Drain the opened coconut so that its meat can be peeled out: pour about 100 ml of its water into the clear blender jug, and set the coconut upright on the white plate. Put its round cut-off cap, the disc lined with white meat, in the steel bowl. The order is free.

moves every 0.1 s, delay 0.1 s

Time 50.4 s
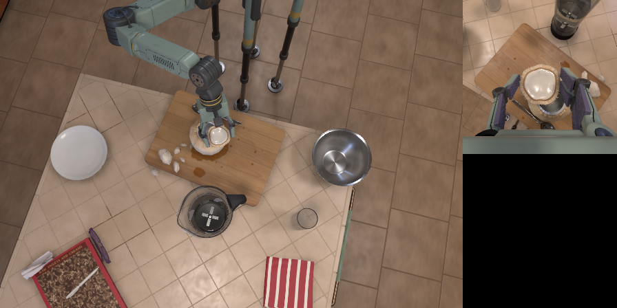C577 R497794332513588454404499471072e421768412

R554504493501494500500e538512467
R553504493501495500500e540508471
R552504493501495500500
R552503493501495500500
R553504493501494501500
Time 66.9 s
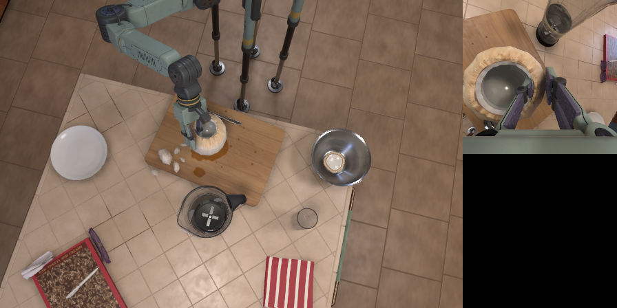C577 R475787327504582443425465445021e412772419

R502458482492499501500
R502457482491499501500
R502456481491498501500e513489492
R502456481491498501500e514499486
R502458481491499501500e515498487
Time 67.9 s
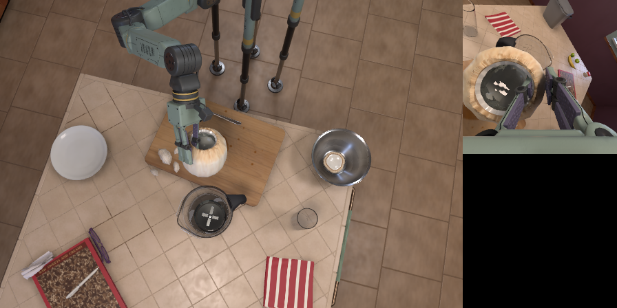C577 R476744304503560420430444455021e429763408

R503480468491497501500
R502487465491497500500
R502492461490495500500
R502496459491495500500
R503497459491495500500
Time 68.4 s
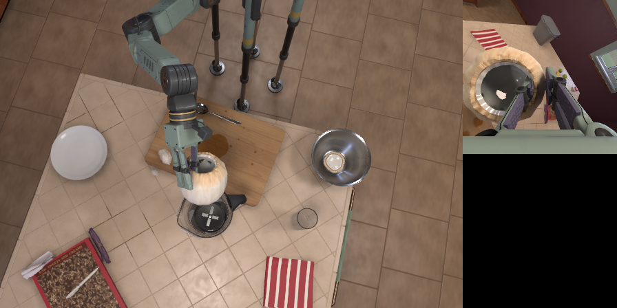C577 R477738286508548413434436459021e437763403

R504496459491495500500
R503496460491495500500
R502497461490495500500
R503497467490495499500
R503496473489495499500
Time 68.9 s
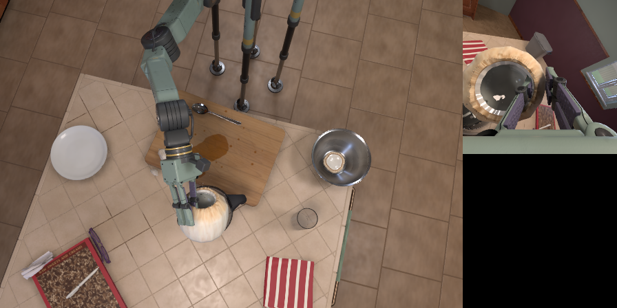C577 R478737263517533407439429464021e454766394

R503496482489496499500
R503497489488496499500
R503497495489495499500
R502497499490495498500
R503497502491495498500
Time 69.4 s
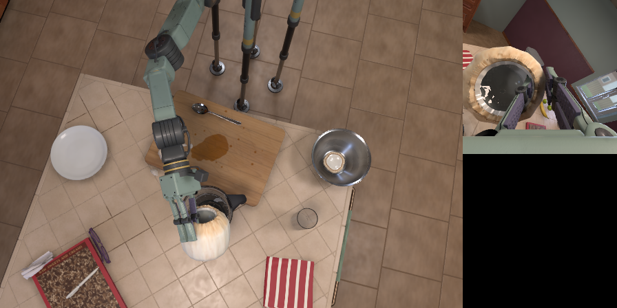C577 R480737256525514404441424474021e451774392

R503498502491494498500
R503499501492494498500
R502499501493494498500
R504498502493494497500
R503499501492495497500
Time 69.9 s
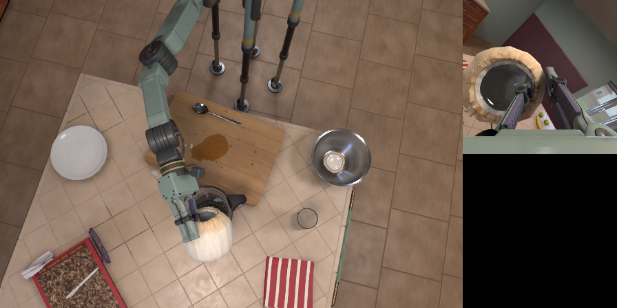C577 R481737257534501406442422478020e446781392

R503498501492495498500
R502499501492494498500
R502498502492494497500
R502497503491494496500
R503497503491494496500
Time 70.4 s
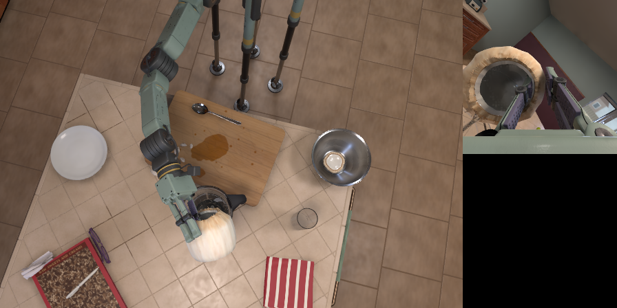C577 R482737257545485412441421483020e446791390

R502497503490494496500
R502497504489493495500
R502497504490493495500
R501497503490494496500
R501497503491495496500
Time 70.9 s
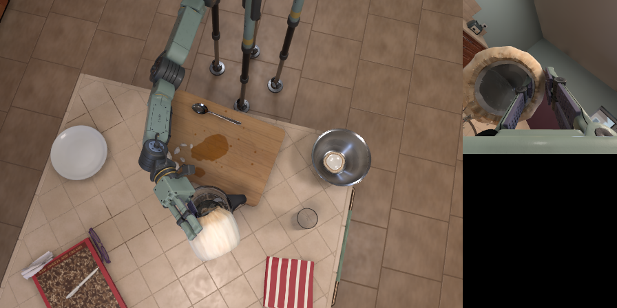C577 R483736259553467422438423490020e452798387

R502497503493496496500
R502497502495497497500
hold
hold
R501497501499500499500
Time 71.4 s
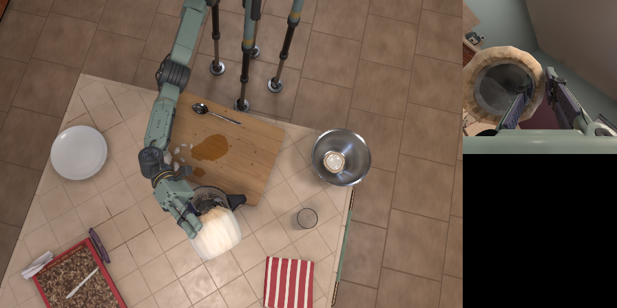C577 R483736259556460427436424492020e456799386

hold
hold
hold
hold
hold
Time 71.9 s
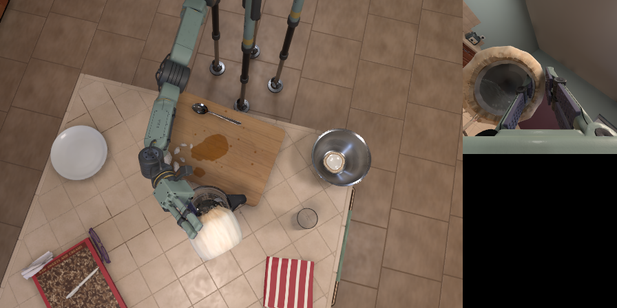C577 R483736260556460427436424493020e456799386

hold
hold
hold
hold
hold
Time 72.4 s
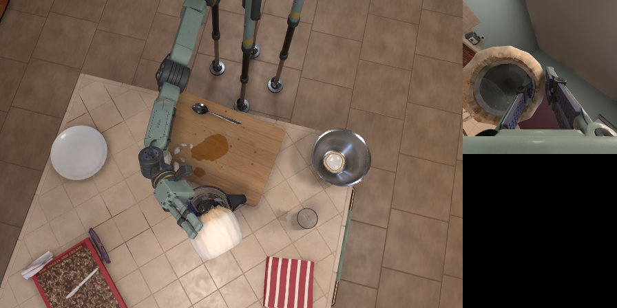C577 R483736260556460427436424493020e456799386

hold
hold
hold
hold
hold
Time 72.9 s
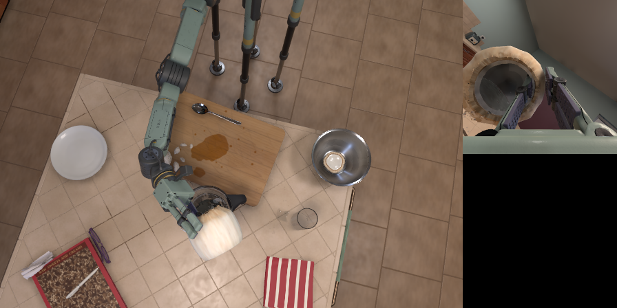C577 R483736260556460427436424493020e456799386

hold
hold
hold
hold
hold
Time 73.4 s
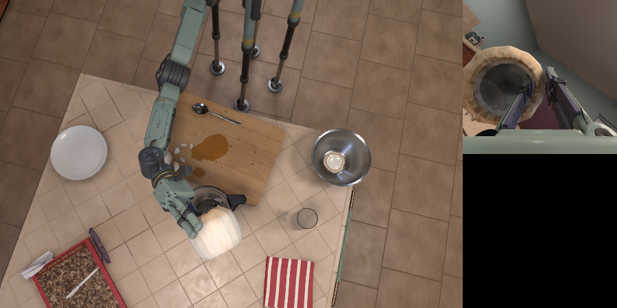C577 R483736260556460427436424493020e456799386

hold
hold
hold
hold
R500498501500500500500
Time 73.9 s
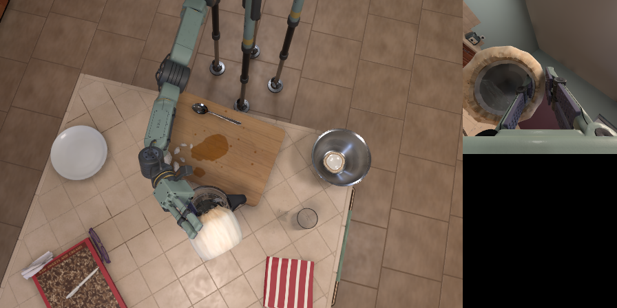C577 R483736260556460427436424493020e456799386

R500498500502501500500
R500498499504503501500
R500499498507504503500
R499499498509506503500
R499499498510507504500
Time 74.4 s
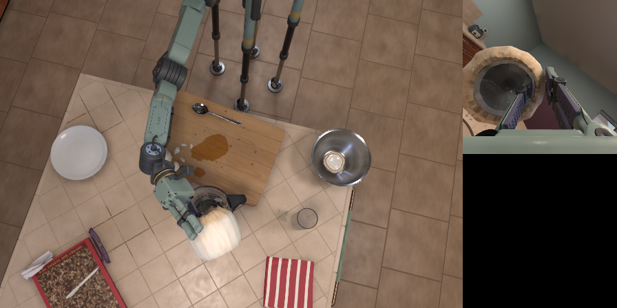C577 R483736258553471420439422488020e451797387

R499500498510508504500
R498499497511508503500e491483506
R497499497511509502500
R497499498511509502500
R494498500511510501500
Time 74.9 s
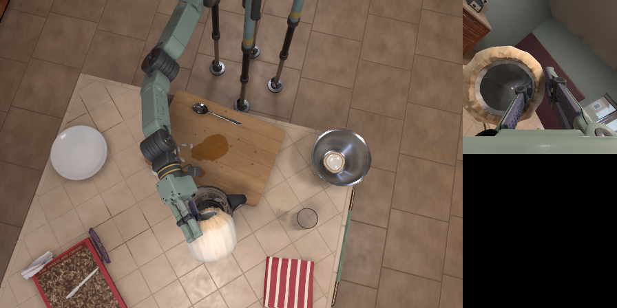C577 R482737257540493409442421481020e446786390

R491497503511510501500
R485497509511510500500
R478498515512511499500
R471499521512513498500
R468498525512514497500
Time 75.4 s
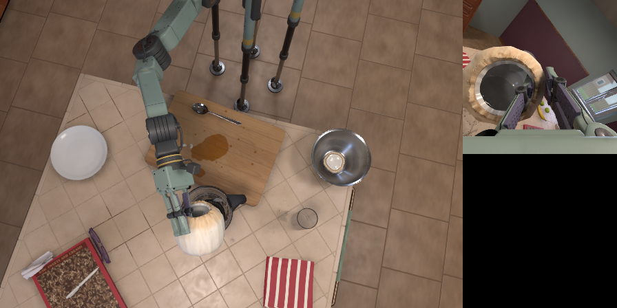C577 R474737261523513403439424476020e442777394

R467499526512513497500
R466500527513513497500
R465500527513514497500
R466499527512514498500
R466500527512514498500
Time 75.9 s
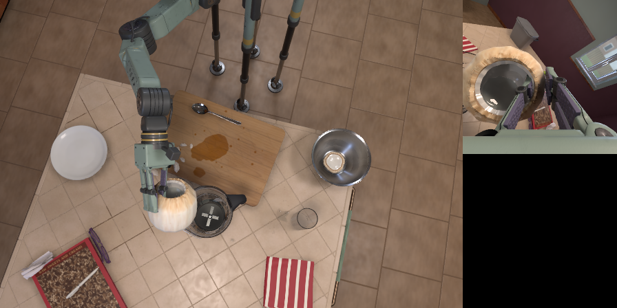C577 R455737275498534406430432477020e433768403

R465502527512513497500
R463506526512513496500
R462510525511512496500
R461518524509510496500
R460523522507509495500e479510512
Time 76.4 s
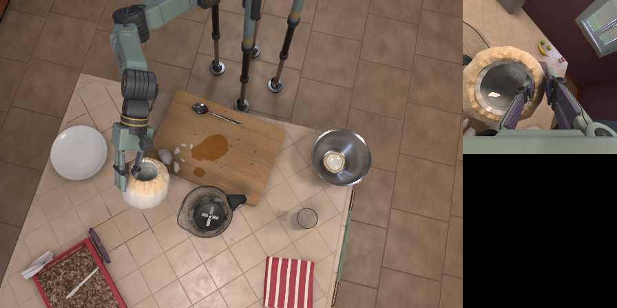C577 R436741289479554418422440481020e429761410

R458527521507509494500
R459529520506508494500
R459529521506508495500
R458529522506509494500
R458530522506509494500
